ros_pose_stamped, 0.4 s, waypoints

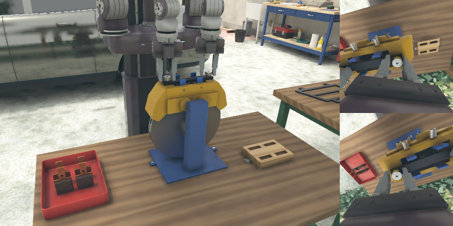R 374 -78 1065, 1 0 -100, 20 98 0, 35. L 372 85 1065, 1 1 -100, 38 93 1, 35. Base. Camera 1196 -398 1377, -82 33 -46, 37 93 1
right_pose: {position: {x: 0.3736, y: -0.0775, z: 1.0651}, orientation: {x: 0.099, y: 0.995, z: 0.000, w: 0.005}}
right_gripper: {position: 0.0351}
left_pose: {position: {x: 0.3720, y: 0.0853, z: 1.0648}, orientation: {x: 0.191, y: 0.982, z: 0.003, w: 0.003}}
left_gripper: {position: 0.0351}
base: {forward: 0.0000, left: 0.0000, turn_left: 0.000}

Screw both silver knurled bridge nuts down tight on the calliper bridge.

right_pose: {position: {x: 0.3738, y: -0.0775, z: 1.0654}, orientation: {x: -0.341, y: 0.940, z: -0.002, w: 0.004}}
left_pose: {position: {x: 0.3721, y: 0.0855, z: 1.0651}, orientation: {x: -0.254, y: 0.967, z: 0.002, w: 0.003}}
